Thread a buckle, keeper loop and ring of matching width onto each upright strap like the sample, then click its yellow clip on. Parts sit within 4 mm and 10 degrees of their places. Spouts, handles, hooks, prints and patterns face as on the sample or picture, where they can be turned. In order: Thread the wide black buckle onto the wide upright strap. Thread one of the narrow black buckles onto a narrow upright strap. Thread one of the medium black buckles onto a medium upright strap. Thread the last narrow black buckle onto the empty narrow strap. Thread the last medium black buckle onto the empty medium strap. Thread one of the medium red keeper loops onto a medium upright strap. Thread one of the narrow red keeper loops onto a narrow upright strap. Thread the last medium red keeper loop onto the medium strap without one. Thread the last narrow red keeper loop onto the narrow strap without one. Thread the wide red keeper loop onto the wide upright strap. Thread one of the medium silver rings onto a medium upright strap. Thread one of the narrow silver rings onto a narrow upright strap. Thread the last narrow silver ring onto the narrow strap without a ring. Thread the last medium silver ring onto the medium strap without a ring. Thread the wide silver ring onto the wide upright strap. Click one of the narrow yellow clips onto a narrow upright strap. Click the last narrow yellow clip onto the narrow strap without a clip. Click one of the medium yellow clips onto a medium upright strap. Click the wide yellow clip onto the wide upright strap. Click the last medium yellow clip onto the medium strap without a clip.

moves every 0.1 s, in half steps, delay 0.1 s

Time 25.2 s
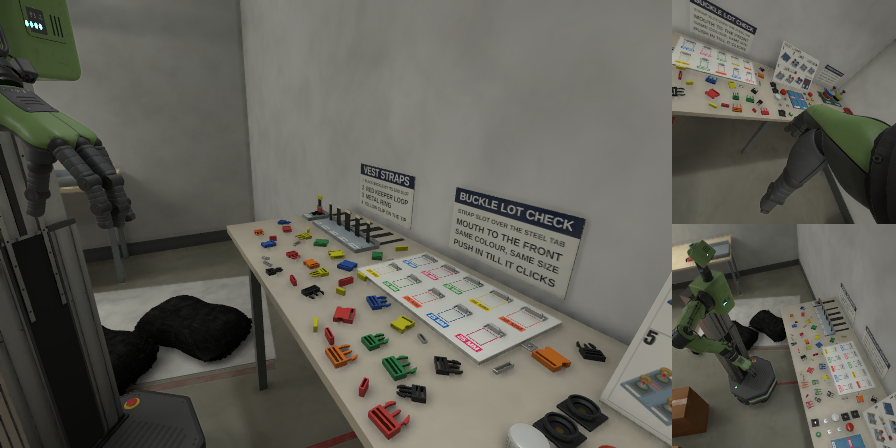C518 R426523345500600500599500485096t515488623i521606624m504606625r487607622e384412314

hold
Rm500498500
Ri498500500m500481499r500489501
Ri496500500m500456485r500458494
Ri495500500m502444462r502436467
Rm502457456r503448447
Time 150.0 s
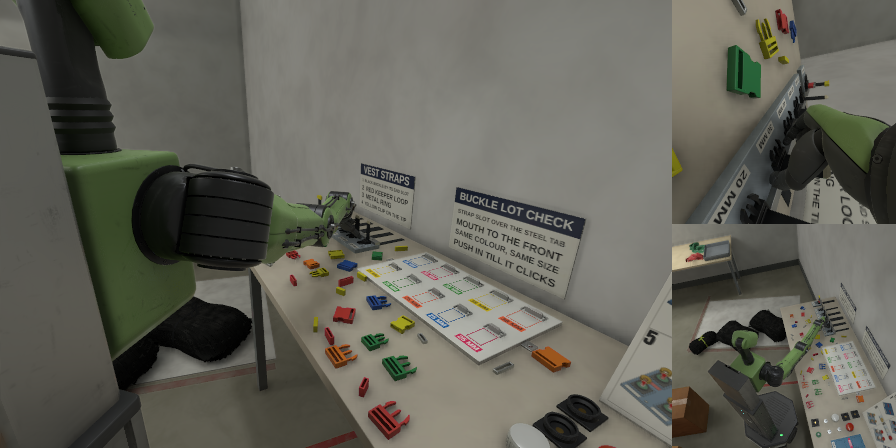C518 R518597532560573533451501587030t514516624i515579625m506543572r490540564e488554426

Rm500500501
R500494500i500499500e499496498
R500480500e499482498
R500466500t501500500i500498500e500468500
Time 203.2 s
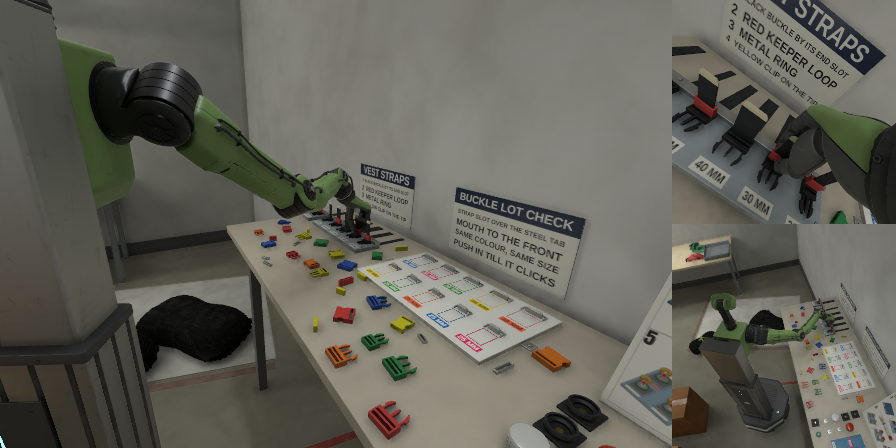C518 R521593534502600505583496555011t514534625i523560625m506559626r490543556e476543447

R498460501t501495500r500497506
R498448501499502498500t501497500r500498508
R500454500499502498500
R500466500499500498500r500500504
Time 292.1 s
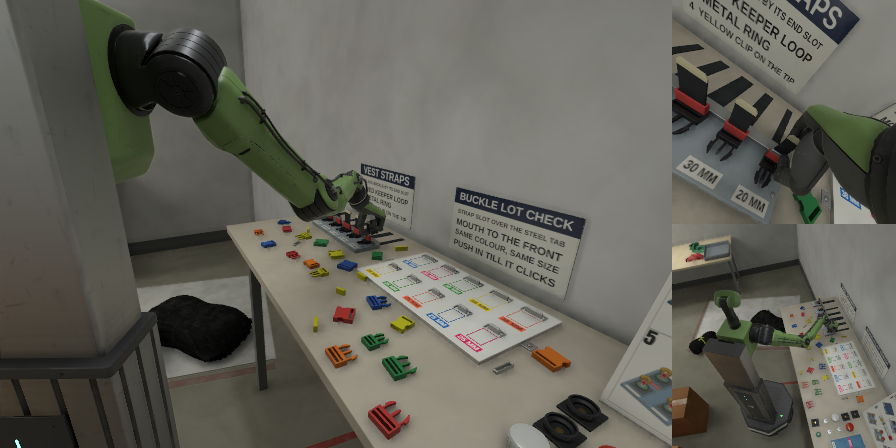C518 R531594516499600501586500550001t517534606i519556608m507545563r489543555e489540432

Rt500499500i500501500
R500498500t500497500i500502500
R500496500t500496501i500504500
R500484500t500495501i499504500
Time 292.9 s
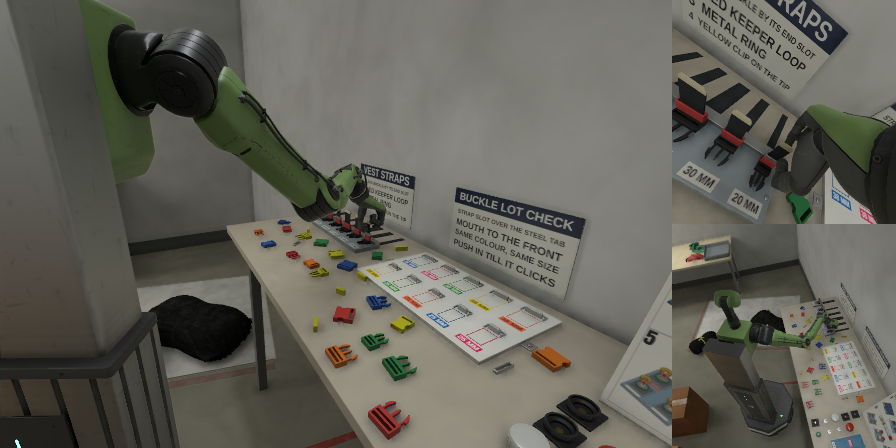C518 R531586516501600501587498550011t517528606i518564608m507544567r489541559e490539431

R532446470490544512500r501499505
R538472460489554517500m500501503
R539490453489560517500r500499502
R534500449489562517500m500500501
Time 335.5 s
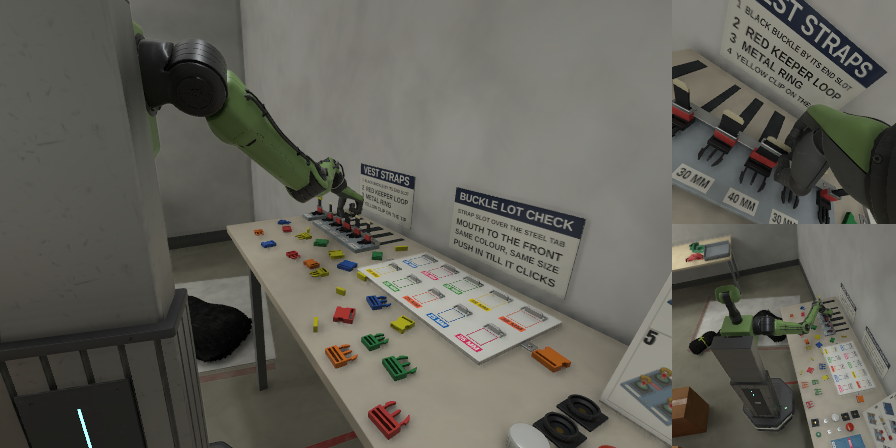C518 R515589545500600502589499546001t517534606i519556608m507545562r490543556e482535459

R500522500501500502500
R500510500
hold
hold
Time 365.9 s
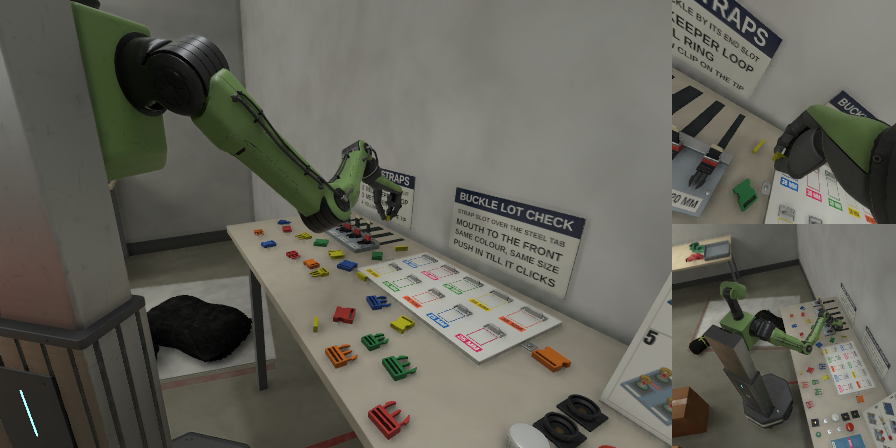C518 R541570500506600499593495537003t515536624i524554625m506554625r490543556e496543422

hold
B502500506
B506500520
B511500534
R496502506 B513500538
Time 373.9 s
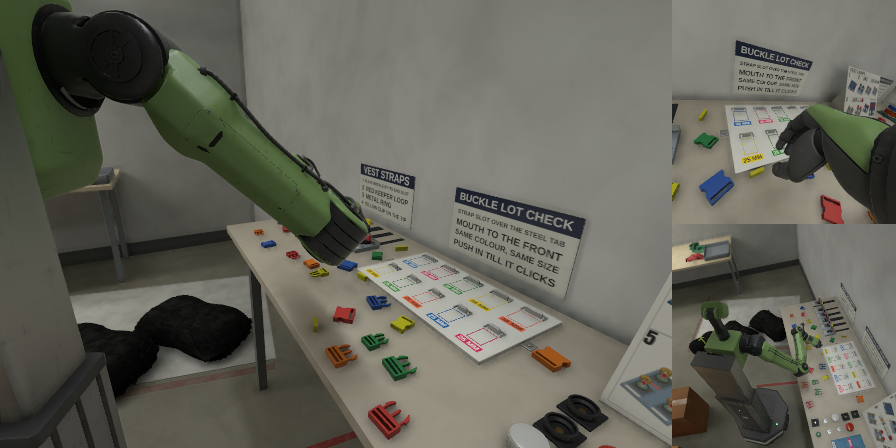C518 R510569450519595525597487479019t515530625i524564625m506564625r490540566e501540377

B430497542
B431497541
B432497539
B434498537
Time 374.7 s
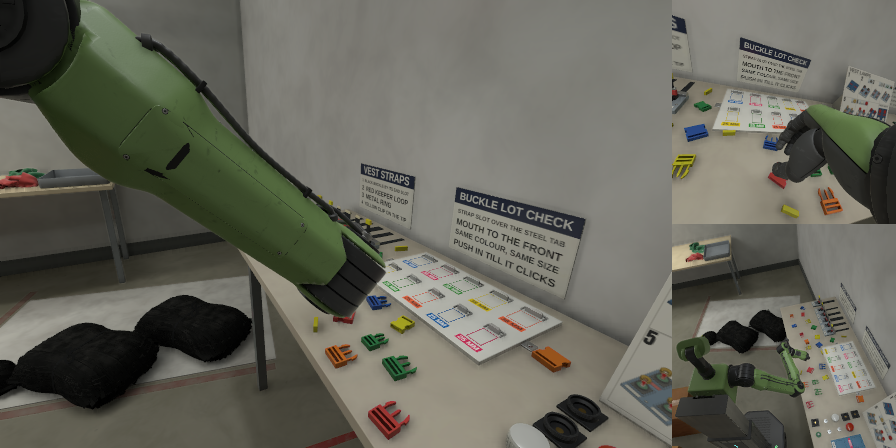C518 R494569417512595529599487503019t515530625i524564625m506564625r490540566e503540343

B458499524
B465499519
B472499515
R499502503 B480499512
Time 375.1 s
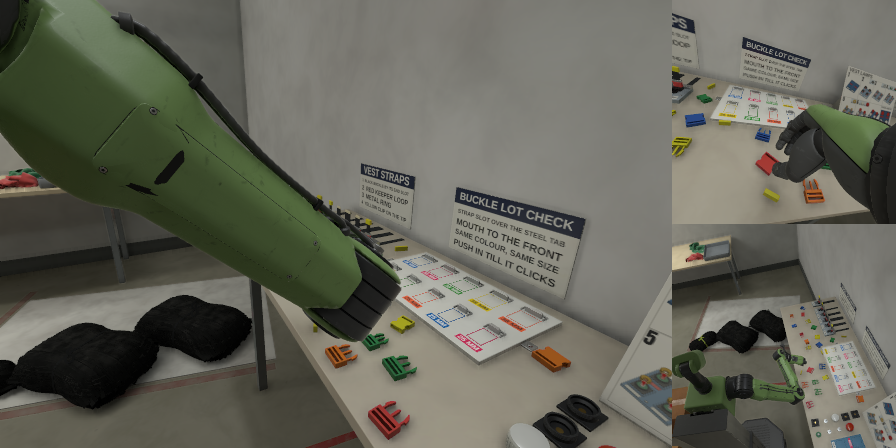C518 R492569406510595530599487510019t515530625i524564625m506564625r490540566e505540332

B488499506
hold
hold
hold
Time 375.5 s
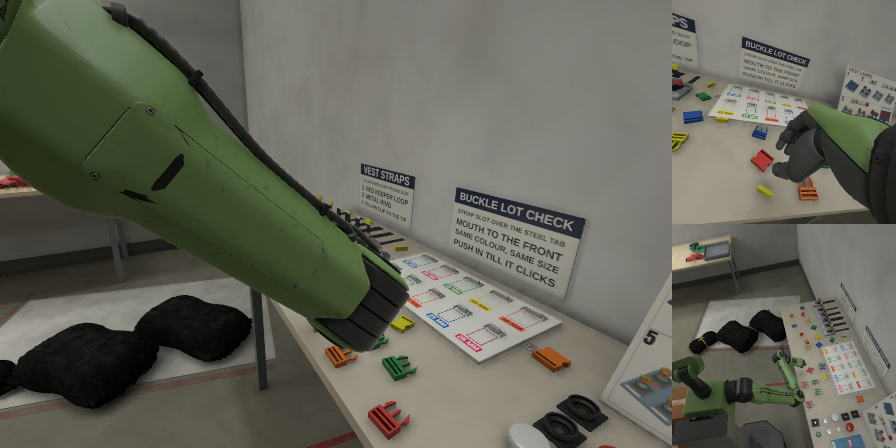C518 R492569403509595530599487511019t515530625i524564625m506564625r490540566e507540328

hold
hold
hold
hold
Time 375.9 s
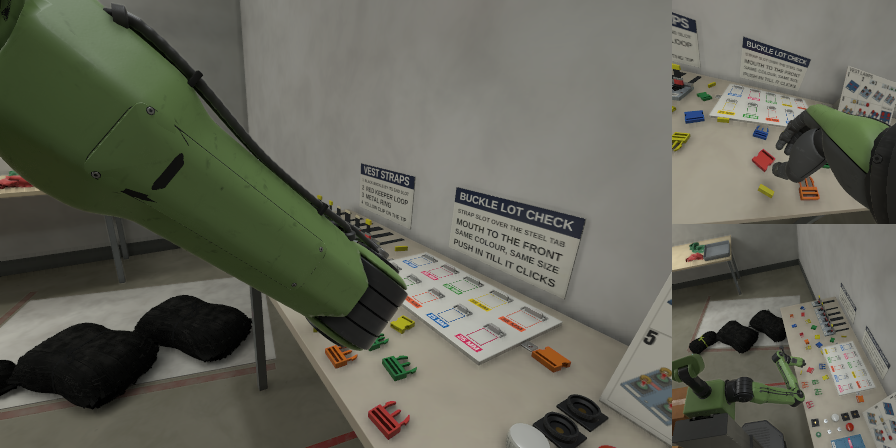C518 R491569403509595530598487511019t515530625i524564625m506564625r490540566e507540328

hold
hold
hold
R500512500496502502500t500498500i500502500m500502500 B500500500
R500526500492502502500
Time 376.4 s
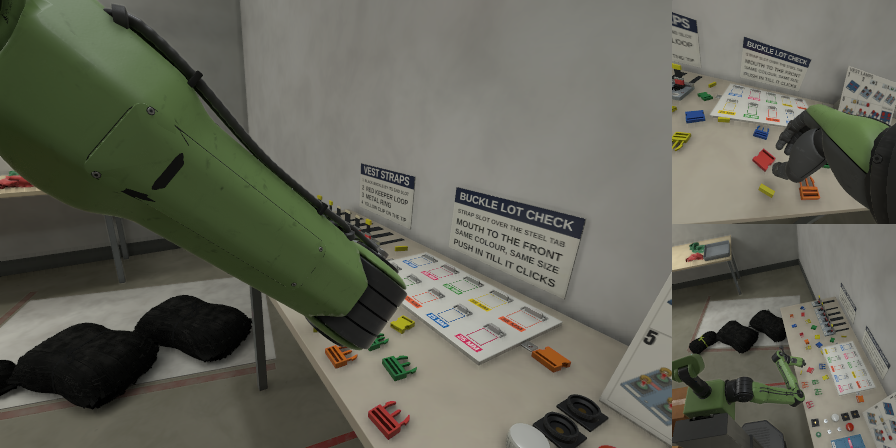C518 R491569403509595530598487511019t515530625i524564625m506564625r490540566e507540329

R501534502486504503500
R502542504479508504500
R502550504473508505500
R502556504471506504500
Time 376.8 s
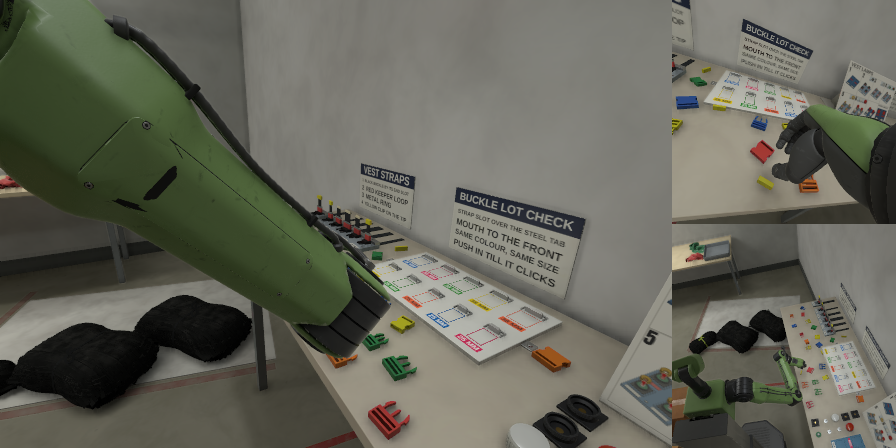C518 R491577403508598519599490509023t515528625i524566625m506566625r490540566e501543330

R502556504476510506500
R501552502483514506500
R500542500491510505500
R500532500499502503500
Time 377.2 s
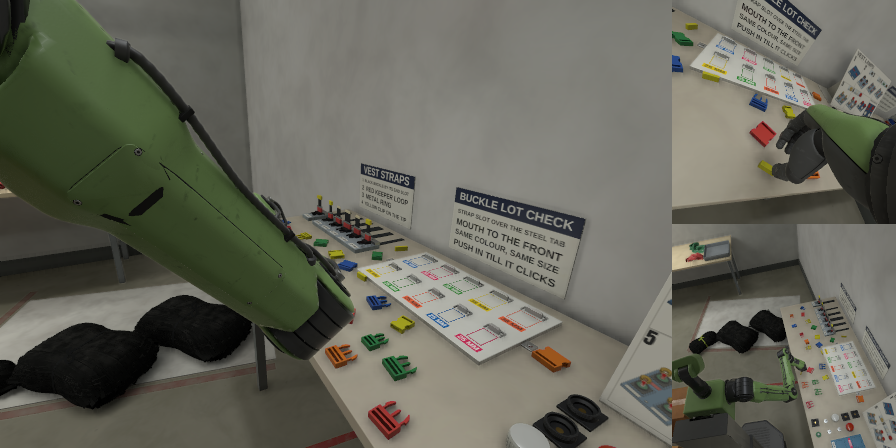C518 R492589403504600500600496502023t515528625i524566625m506566625r490540566e493547334

R499516498
R501504497
R500500500
hold
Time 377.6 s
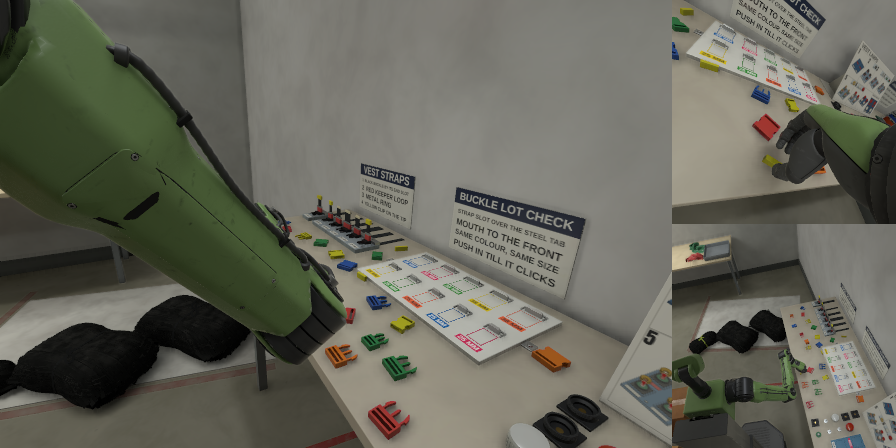C518 R492593403503600500600497501023t515528625i524566625m506566625r490540566e492548333

hold
hold
R502508499500502500500
R502518499
R502522499501500502500
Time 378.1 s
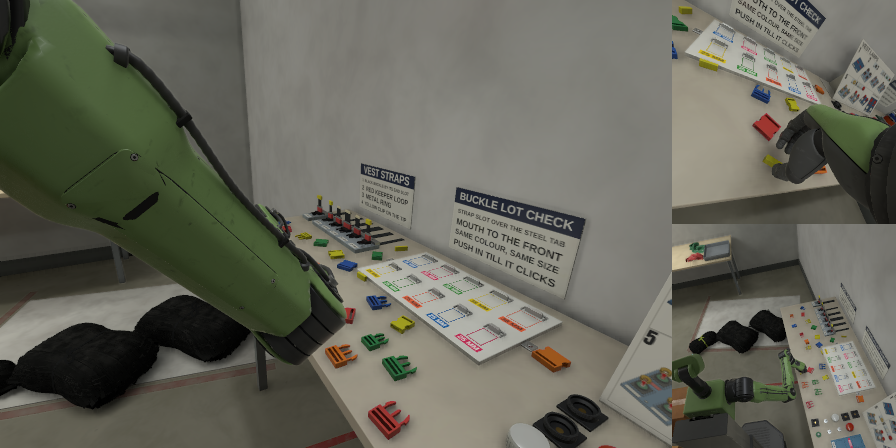C518 R492595403502600500600498500023t515528625i524566625m506566625r490540566e491548333

R500524500501500502500
R500522500499500503500
R500516500
R500508500
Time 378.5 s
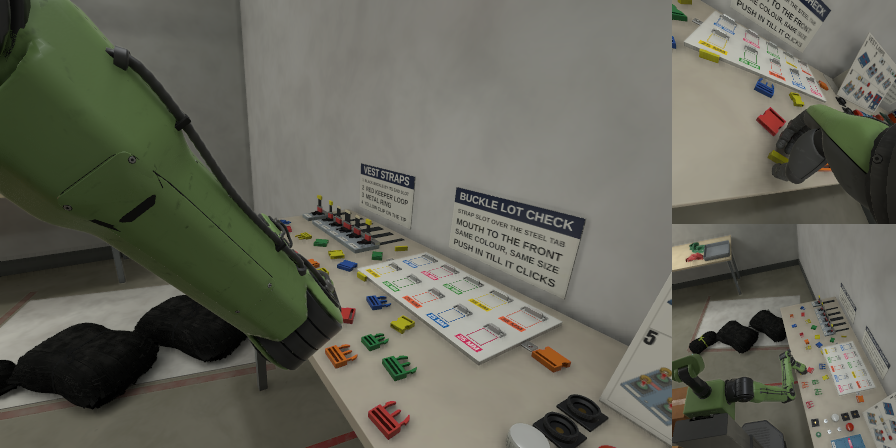C518 R492599403501600500600499501023t515528625i524566625m506566625r490540566e490549333

hold
hold
Rt500506500i500496500m500496500
Ri500495500
Rt500506500m500496500
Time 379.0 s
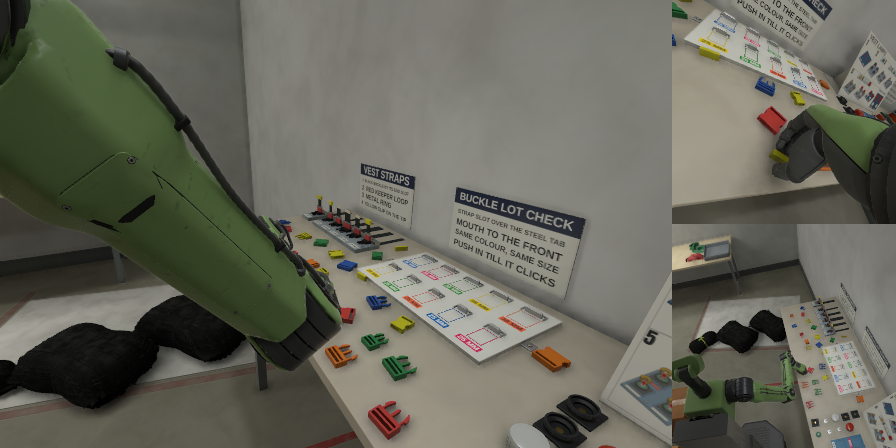C518 R492600403501600500600499501019t515530625i524564625m506564625r490540566e490550333

Rt500506500i499495500m500495500
Rt500505500i500495500
Rt500505500i500495500m500495500
Rt500506500i500494500m500495500
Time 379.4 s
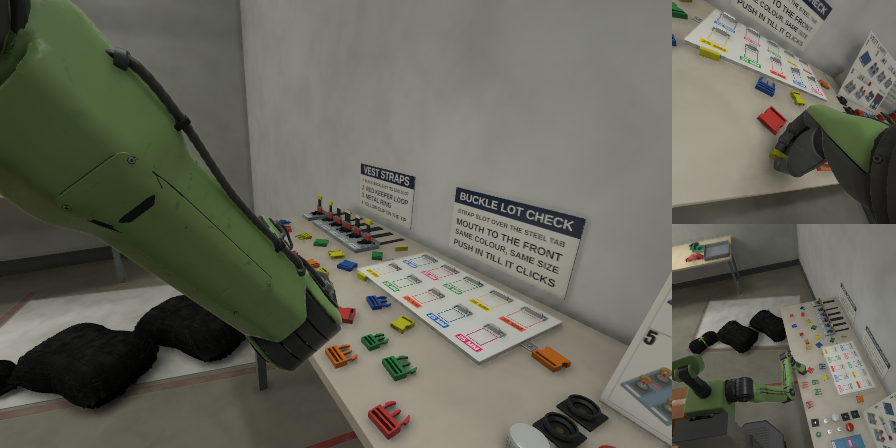C518 R492600403501600500600499501007t515536625i524558626m506559625r490540566e490550333

Rt500503499i499499500m500499500
Rt501511496i499496498m500497498r500500499
Rt502519492i498492496m499493496r500500497
Rt502523490i498489495m499490495
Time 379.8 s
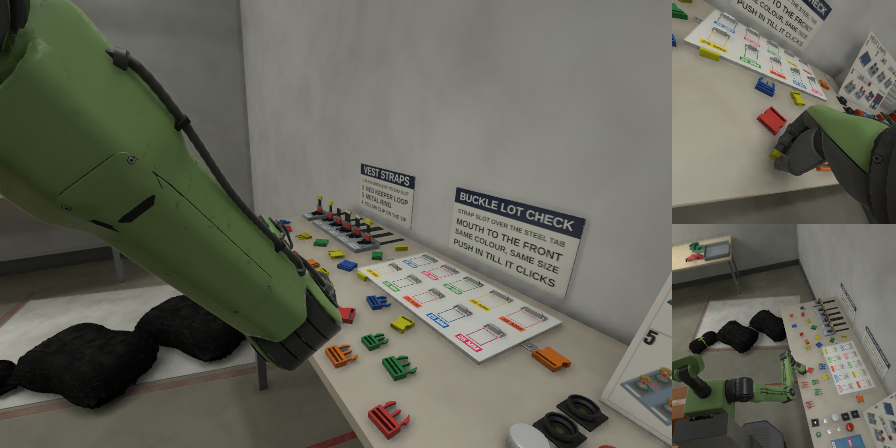C518 R492600403501600500600499501005t515538625i524557626m507558625r490540565e490550333

Rt502521491r500500497
Ri497488496m499489495r500500497
hold
Rr500500497
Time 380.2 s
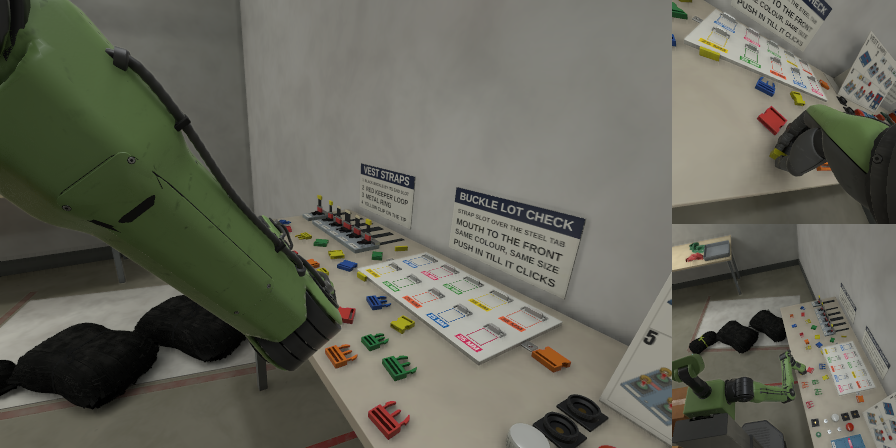C518 R492600403501600500600499501003t515539624i524557626m506558625r490540561e490550333

R500496500
R500484500m500490495r500501497
R498466501501500497500
R496442506504496495500
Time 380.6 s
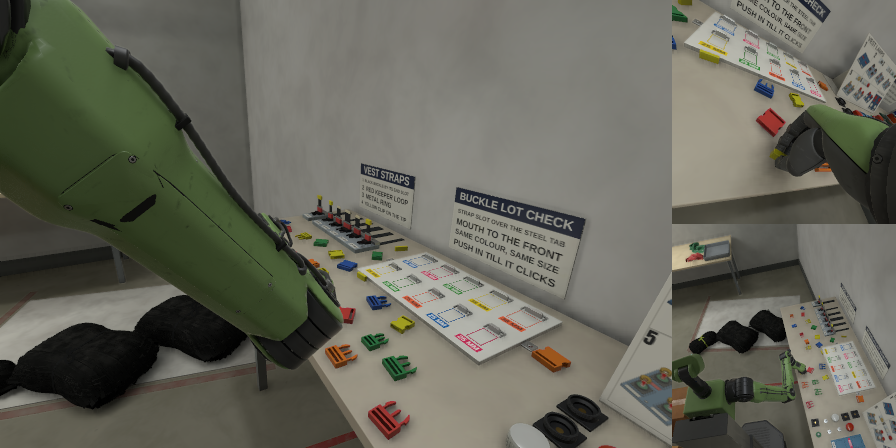C518 R492598403501600500600499501003t515539624i523557626m506558625r490541558e491549333

R497422517510488493500r500501499
R501416542517476494500
R502422571520464494500
R507438593513460495500r500501499
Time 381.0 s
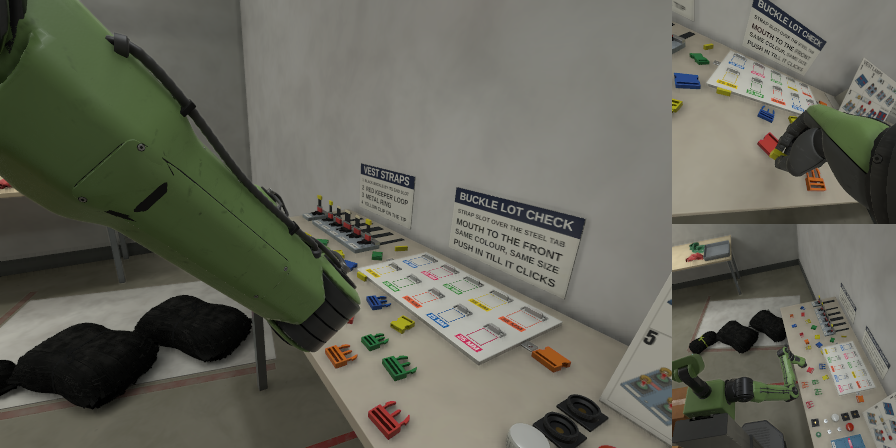C518 R492581411505599510599494514003t515539624i523557626m506557625r490542557e495545335

R512456608503458496500
R514470616495456496500
R512478615489456497500
R507484602487458496500
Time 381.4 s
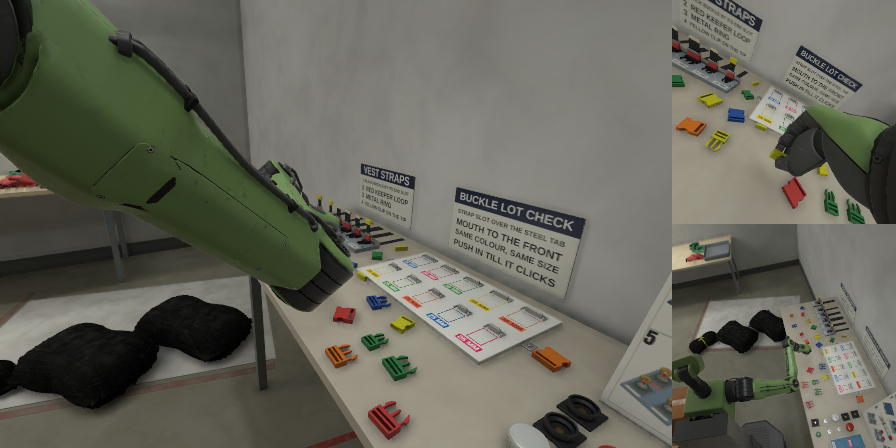C518 R495572435504599512589491545003t515539624i523557626m506557625r490543556e494539345

R503488586488460495500
R501494560493468495500
R499496538496480497500
R500498518497490499500
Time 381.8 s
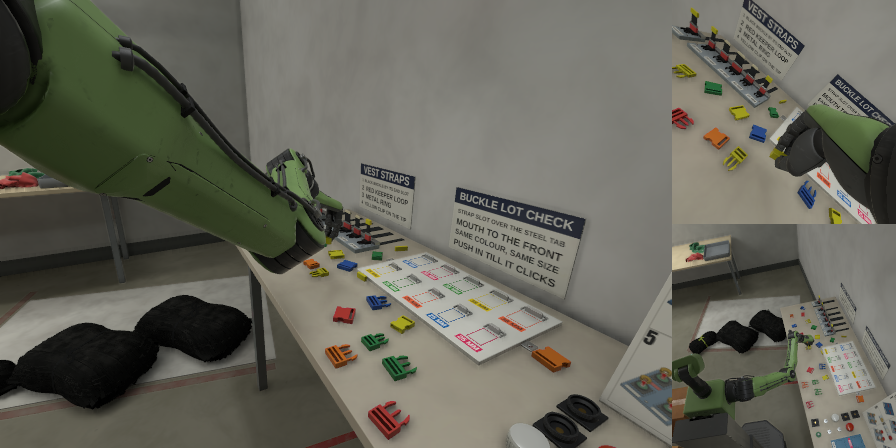C518 R495570451506600505574493567003t515539624i523557626m506557625r490543556e485534358

hold
hold
hold
hold
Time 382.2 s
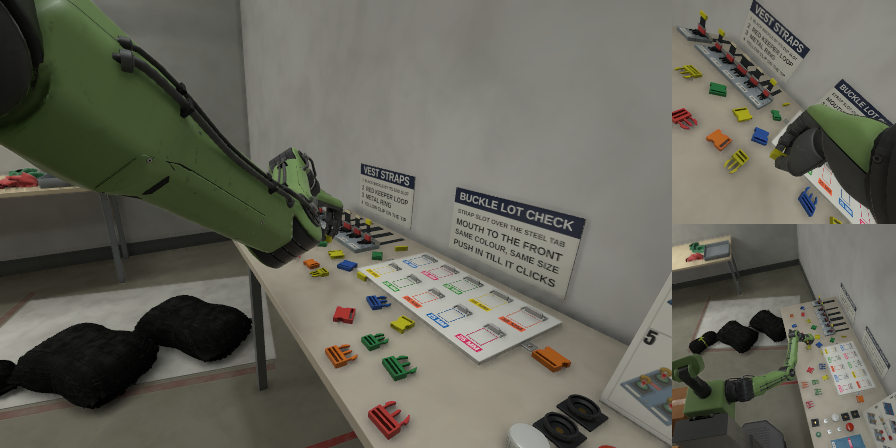C518 R495569452506600504572493569003t515539624i523557626m506557625r490543556e483532359

B502500500
B507500498
B514500496
B521500494
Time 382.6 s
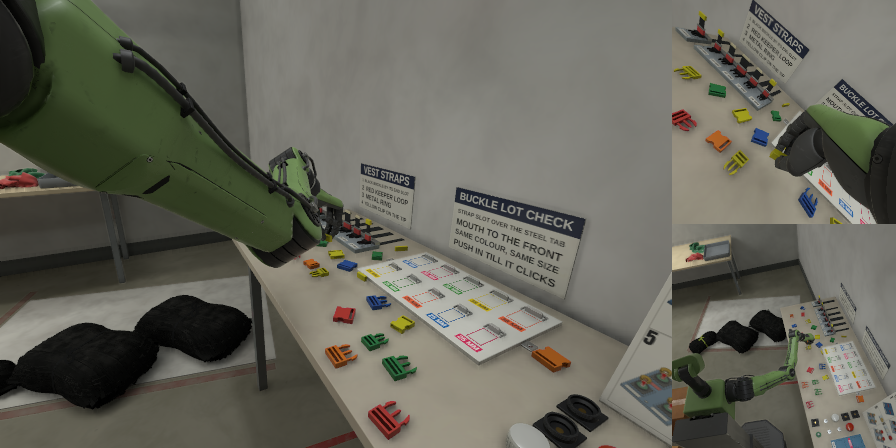C518 R496569453506600504573493568003t515539624i523557626m506557625r490543556e483532360

R497504504500500500500 B528500493
B535500492
B541500490
B547500487
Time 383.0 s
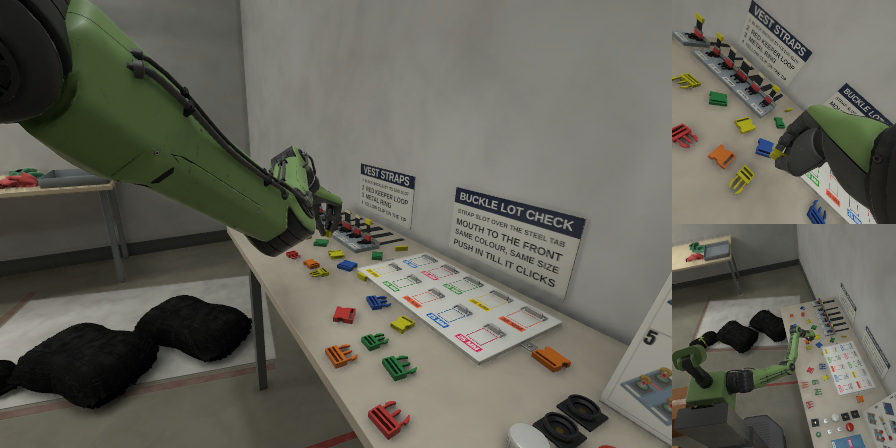C518 R495569464506600504574493566003t515539624i523557626m506557625r490543556e481533369

B552499485
B556499484
Rt502520492i499488495 B560499484
B565499483
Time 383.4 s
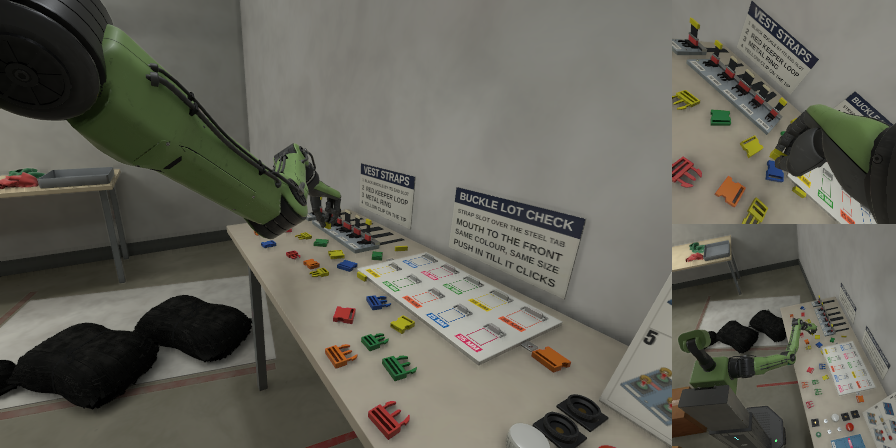C518 R494570482506600504577493563003t515539624i523557626m506557625r490543556e476533387

B567499481
B569499481
B570499480
R502498499 B571499480
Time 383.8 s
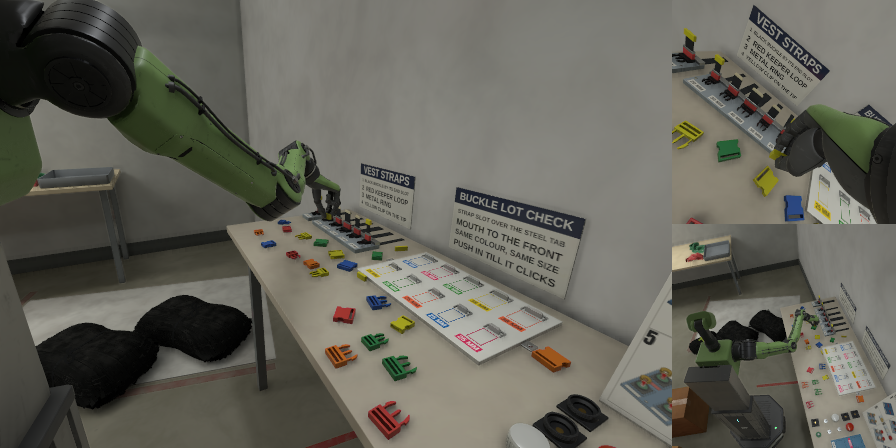C518 R494570505506600503581493558003t515538624i525556625m506558625r490543556e471533411

B570499480
B569499480
B568499480
B565499481
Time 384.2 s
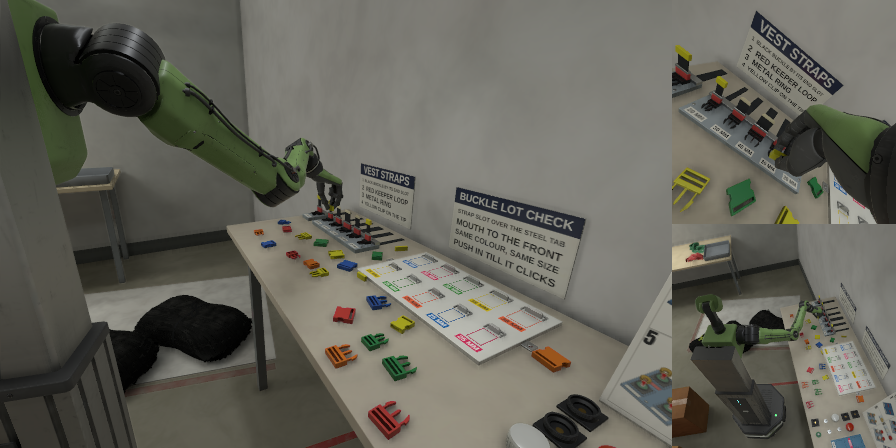C518 R497570528507600503584493553003t515538624i525556625m506558625r490543556e467532436

B562499483
R499500498 B558499484
B554499485
B548499486
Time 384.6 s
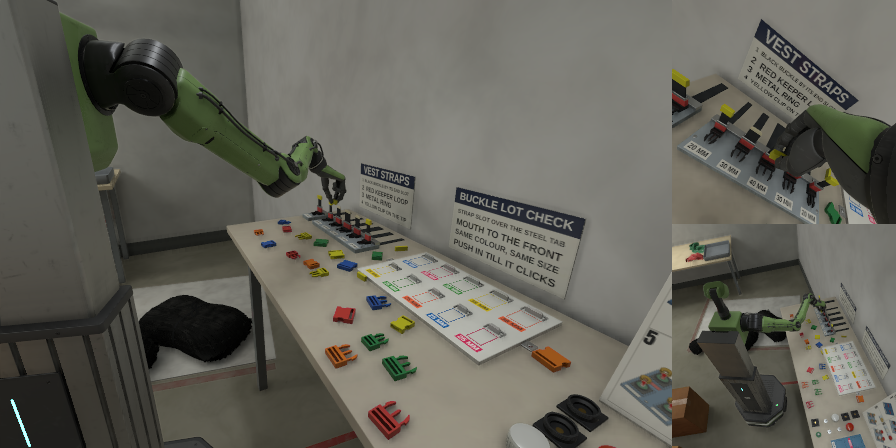C518 R500570549507600502587493549003t515538624i525556625m506558625r490543556e465532459

B543499488
B537499491
B531499493
B524500495
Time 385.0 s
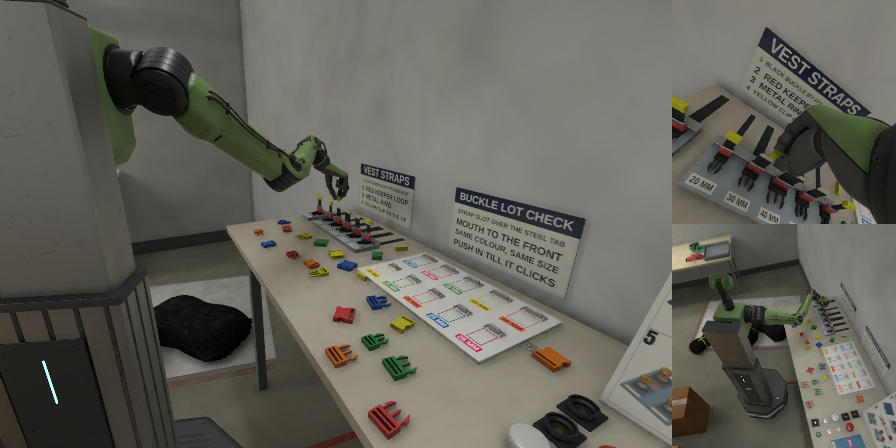C518 R502570562507600502589493545003t515538624i525556625m506558625r490543556e465533475

B516500497
Rt503520492 B509500497
hold
hold
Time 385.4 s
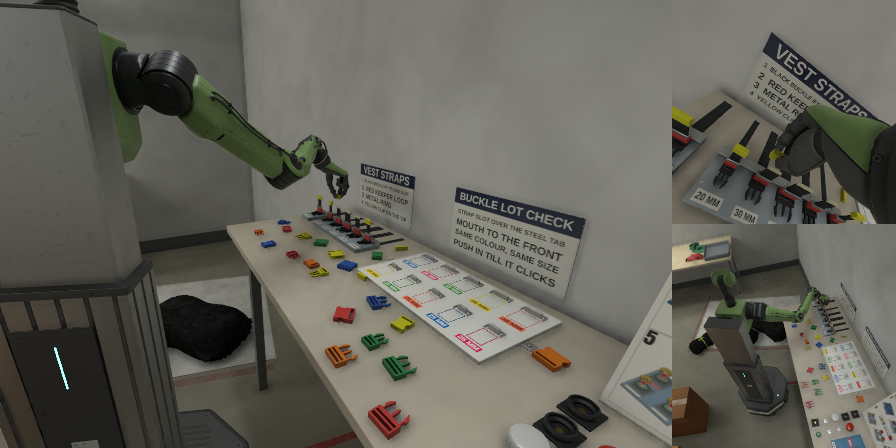C518 R503570568507600502589493545003t515538624i525556625m506557625r490543556e464533482

hold
hold
hold
R501510493502500499500
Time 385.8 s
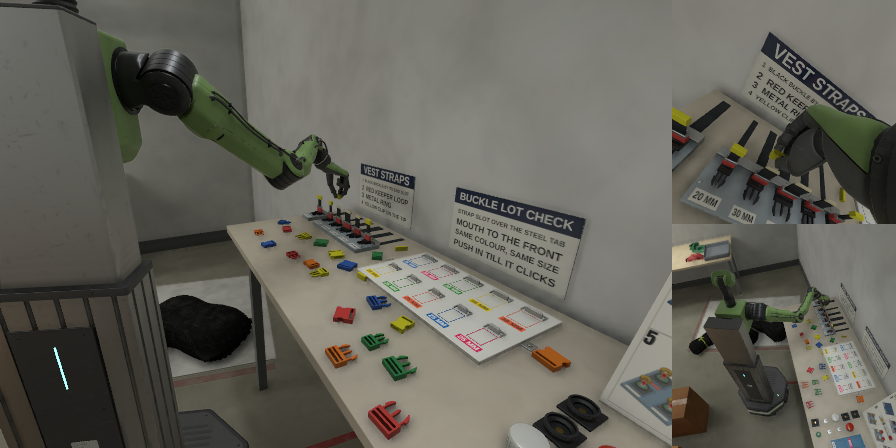C518 R503570567507600502589493545003t515538624i525556625m506557625r490543556e465533481

R504518487503502496500
R506522486
R505522488502502499500
R502514495
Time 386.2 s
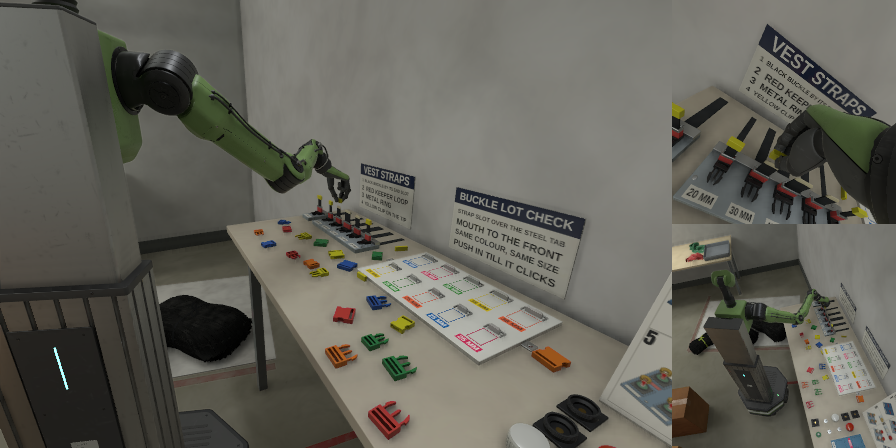C518 R504574564508600504590491544003t515538624i525556625m506557625r490543556e465534478

R499504498
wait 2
Rt504521492
R498500501
hold
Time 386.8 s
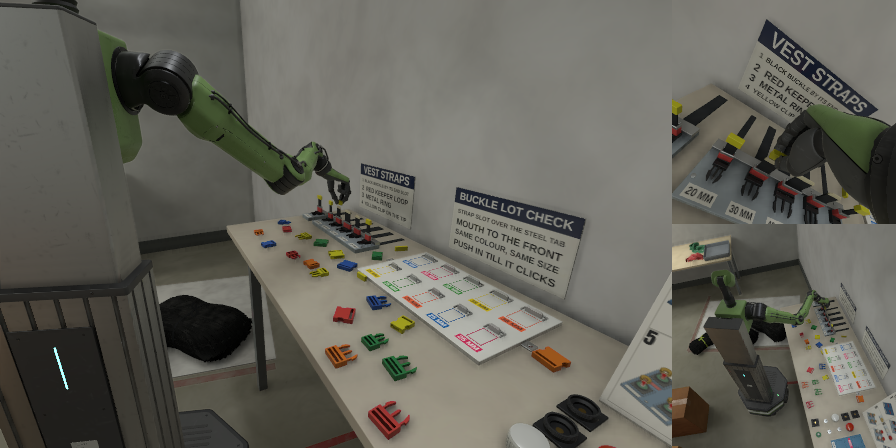C518 R504575564508600504590491543003t515538624i525556625m506557625r490543556e466535477

hold
R499504503501500502500
R500510504501502502500
R499512503501502502500
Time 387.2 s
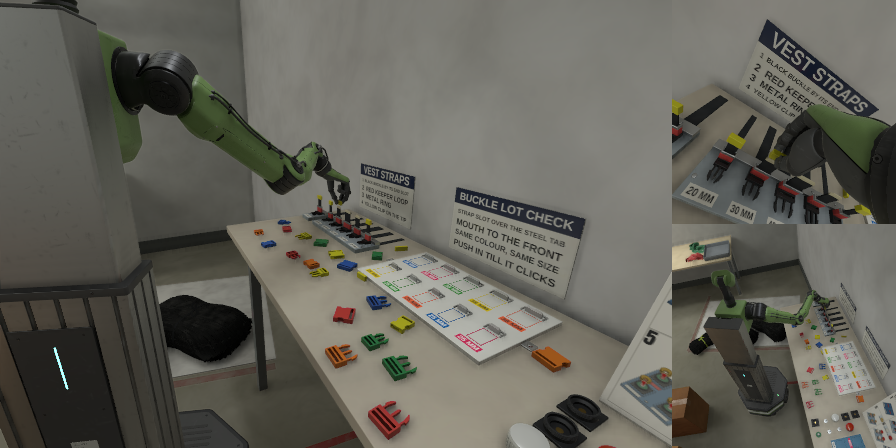C518 R504575564508600504590491543003t515538624i525556625m506557625r490543556e465535478

R498514501501500502500
R500516500
R500516500
R500518500501500502500
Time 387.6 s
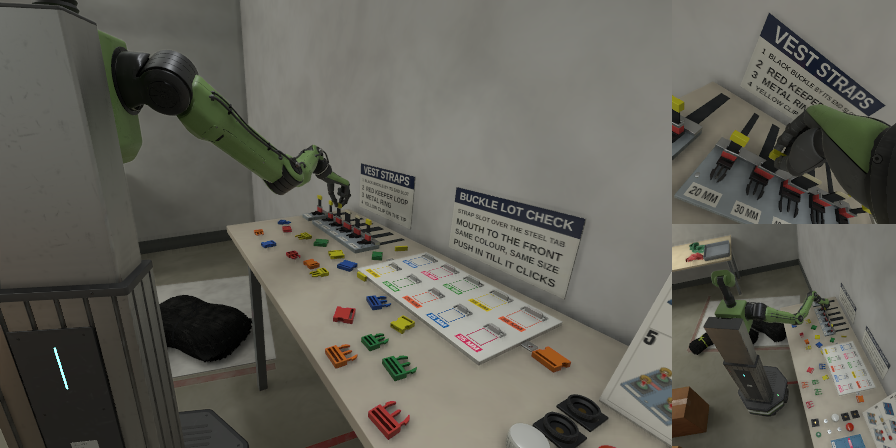C518 R504578565506600505590492543003t515538624i525556625m506557625r490543556e465535478

R500518500
R500516500
R500516500
R498516501
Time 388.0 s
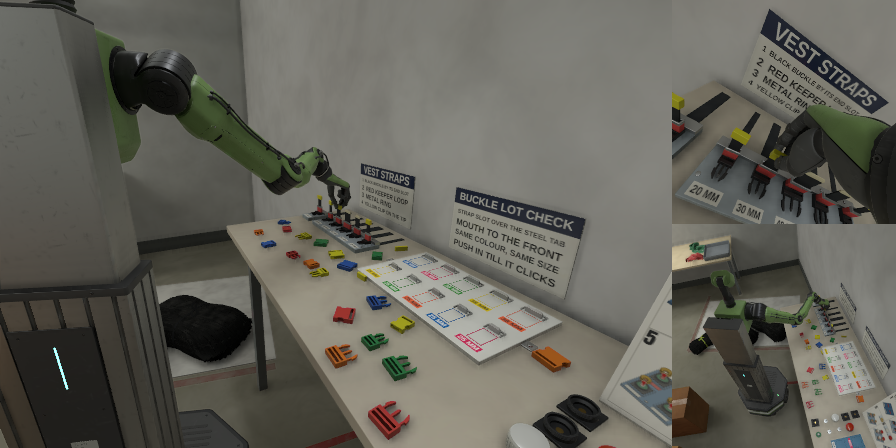C518 R504580565506600506590492542003t515538624i525556625m506557624r490543556e464536478

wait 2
R500510500
R498504501
R498500501
R498496501
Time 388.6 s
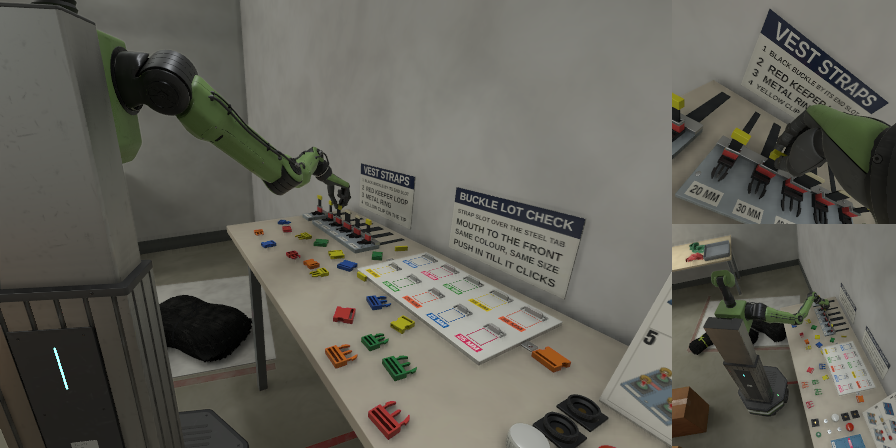C518 R504580565506600505590493542003t515538624i525556625m506557625r490543556e464536478

R498494501
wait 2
R498498501t502511497i498494498m500495498
R500500500t499500500i500499500m500499500
R500498500t500499500i500502500m500502500
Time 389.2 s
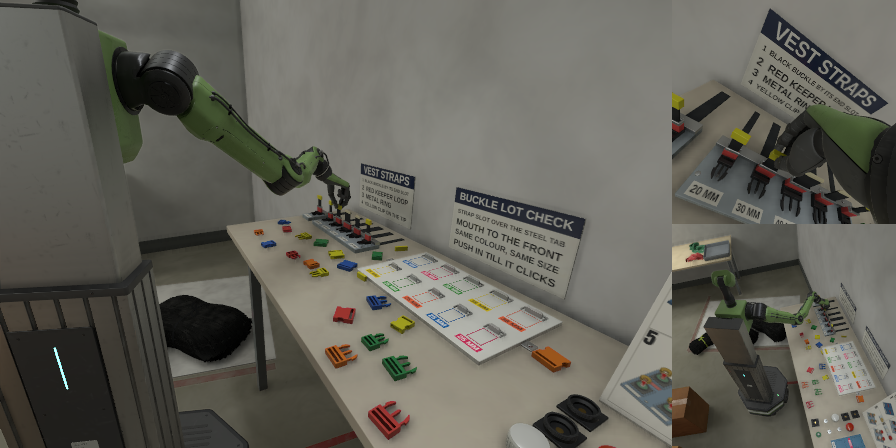C518 R504579565506600505590493542004t515538625i525556625m506557625r490543556e464536478

R500498500500500500500t500498500i500503500m500503500
Rt500497499i500504499m500504499
Rt501493500i500506500m500506500r500499502
Rm500504500r500499505
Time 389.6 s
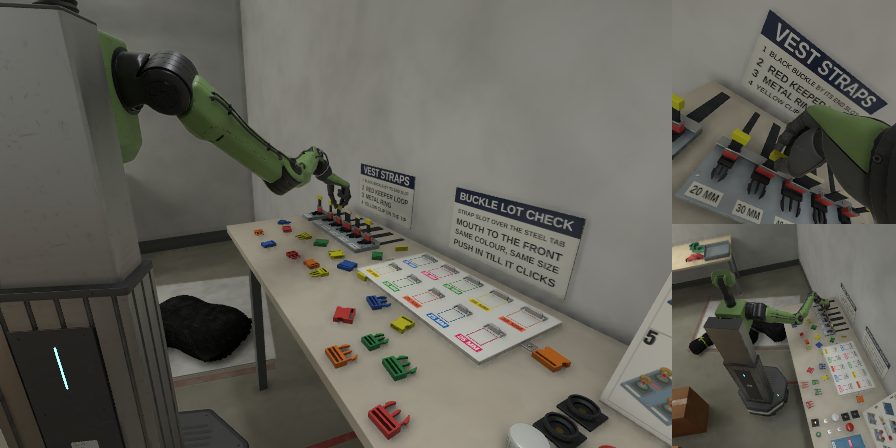C518 R504579565506600505590493542009t515535625i525559625m507560625r490543556e464536478

Ri499503500r500499506
Ri499502500r500499505
Rt499495501i499507502m499496498r500498503
Rt499483502i498520503m498485486r500498502
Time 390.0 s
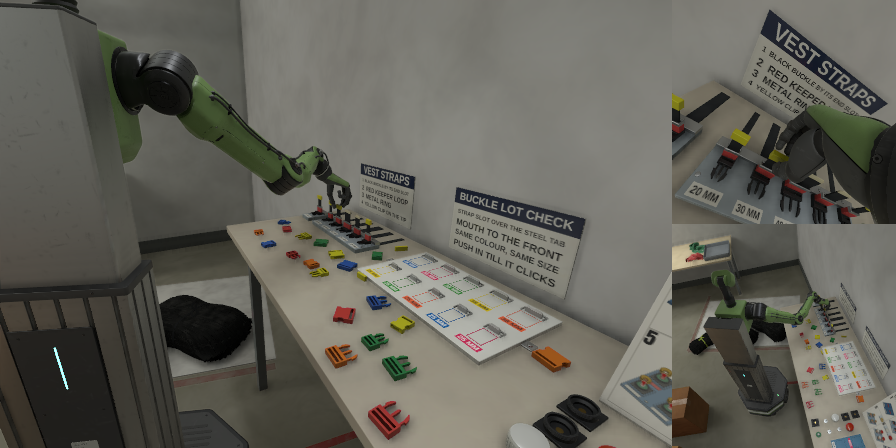C518 R504579565506600505590493542020t515529625i524564625m507564625r490541562e464536478

Rt500470501i497532501m499478467r500499502
Rt501466498i494533497m500483460r500500503
Rt500474496i493523495m501490464
Rm501501481
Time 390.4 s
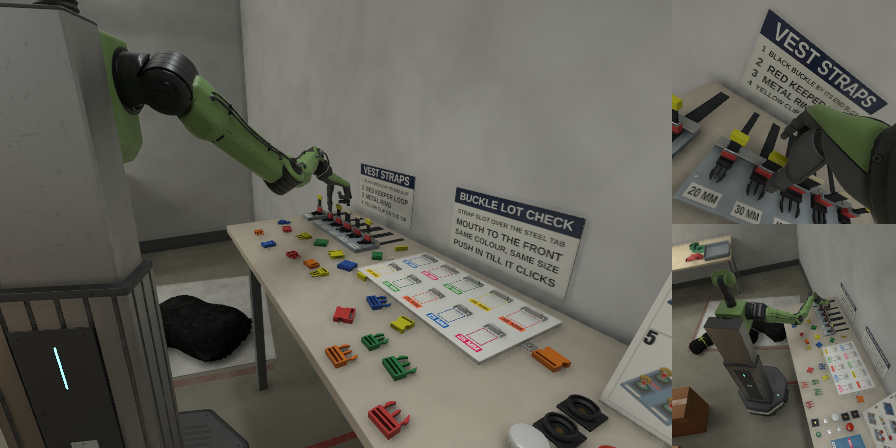C518 R504579565506600505590493542052t515502627i521595627m505543595r490540564e464536478

R498500501t500494498m501501491
R498500501
hold
hold
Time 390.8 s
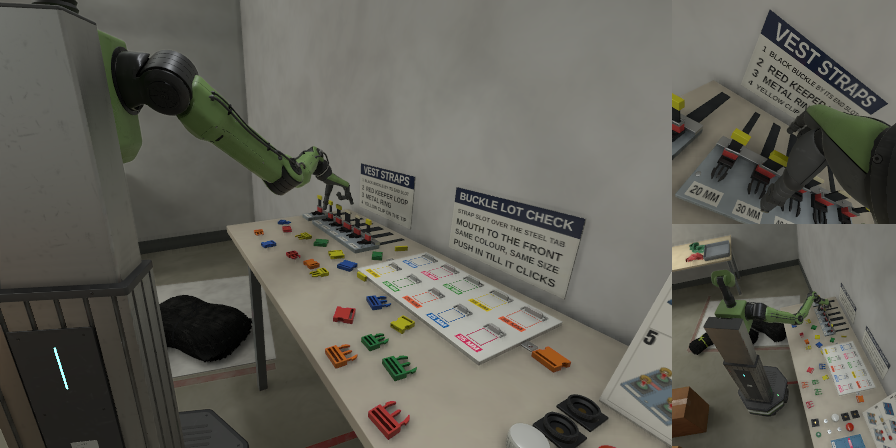C518 R504579565506600505590493542071t515488623i516606623m506544575r490540566e464536478

hold
R502484499499500498500t500508502i500492502
R499468503498498496500t500517501i500482502
R481456516497492499500t500516501i500482501
